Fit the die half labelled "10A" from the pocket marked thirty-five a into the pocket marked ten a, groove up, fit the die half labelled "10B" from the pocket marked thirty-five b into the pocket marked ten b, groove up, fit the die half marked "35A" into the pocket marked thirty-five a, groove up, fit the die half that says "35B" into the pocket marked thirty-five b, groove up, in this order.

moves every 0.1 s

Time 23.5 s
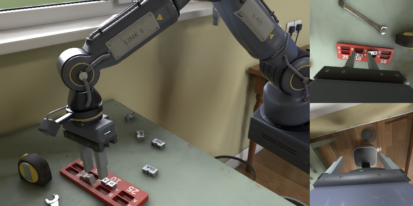C526 R568558536500600500584500554110e644490516 L468605378507600494421510560041e527509411

L481497515491500488500
L483502514491500488500
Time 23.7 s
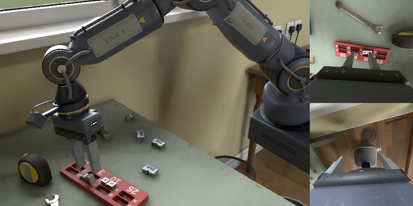C526 R568558536500600500584500554110e644490516 L463605382517598487422521559041e522514414

L487506512492499489500
L493508507493499492500
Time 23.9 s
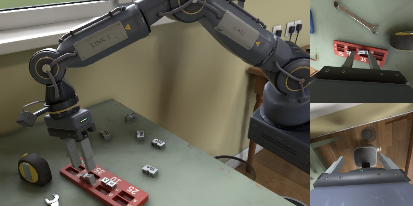C526 R568558536500600500584500554110e644490516 L460606384524595482424530557041e517520417

L497508503495500495500
L500504500
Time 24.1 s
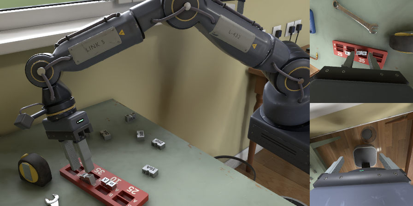C526 R568558536500600500584500554110e644490516 L460608384527594479425535556041e514524419

hold
hold
L503503499
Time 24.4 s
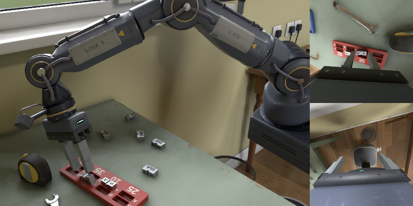C526 R568558535500600500584500554110e644490516 L460608384527594479425535556041e514525419

L504508498
L505510497500499501500
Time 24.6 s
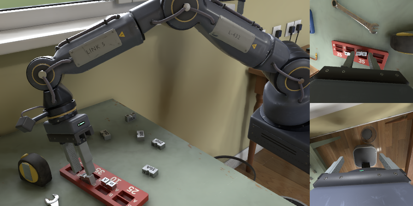C526 R568558536500600500584500554110e644490516 L461610384527594479425535556041e514525419

L504508497
L503503498
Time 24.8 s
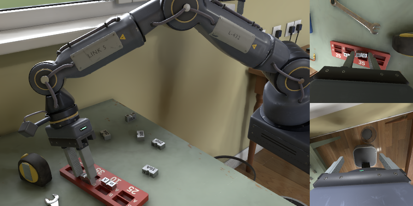C526 R568558535500600500584500554110e644490516 L461612383527594479424534556041e514525418

hold
L501499500
L501499500500500500483
hold
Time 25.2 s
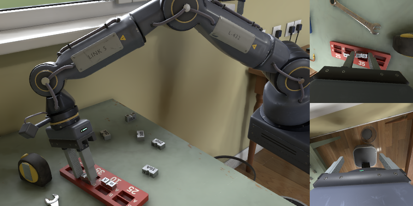C526 R568558535500600500584500554110e644490516 L461612383527594479424534556041e514525418

L501500500
hold
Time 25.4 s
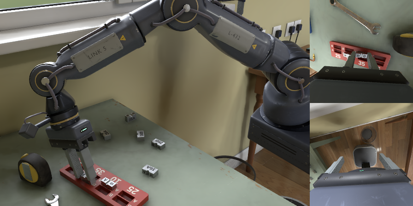C526 R568558536500600500584500554110e644490516 L461613383527594479424534556035e514525418

hold
hold
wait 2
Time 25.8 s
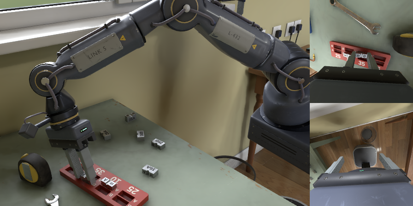C526 R568558536500600500584500554110e644490516 L461613383527594479424534556034e514525418

L502491500
L502483499
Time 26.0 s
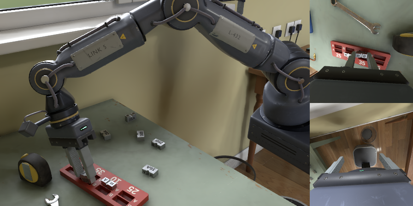C526 R568558535500600500584500554110e644490516 L461610383527594479424534556034e514525418

L505481496503501504500
L510484493506501507500
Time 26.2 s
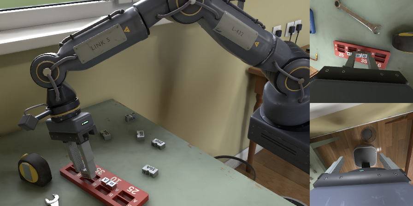C526 R568558536500600500584500554110e644490516 L462607382523596482424530557034e516521418

L515490489508500510500
L518496487509501511500
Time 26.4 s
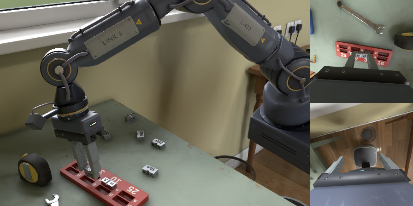C526 R568558535500600500584500554110e644490516 L466605380516598487422520559034e521515415

L518500486510501511500
L516502488509500511500
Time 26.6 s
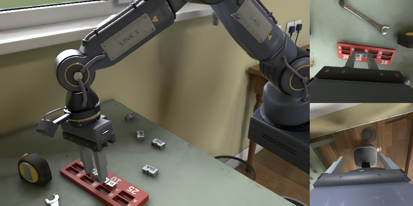C526 R568558535500600500584500554110e644490516 L469606377507600495421509561034e526510411

L510504493507500508500
L506505496505500506500
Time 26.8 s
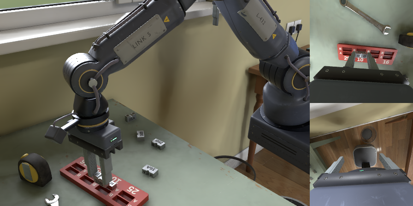C526 R568558535500600500584500554110e644490516 L471607376502600499421502561034e529508409

hold
hold
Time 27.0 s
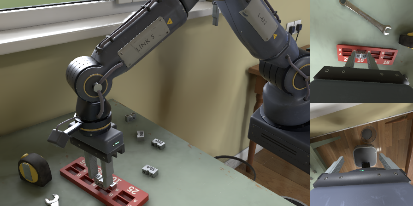C526 R568558535500600500584500554110e644490516 L471608375500600500421500561034e530508408

hold
L501499500
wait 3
L501500500
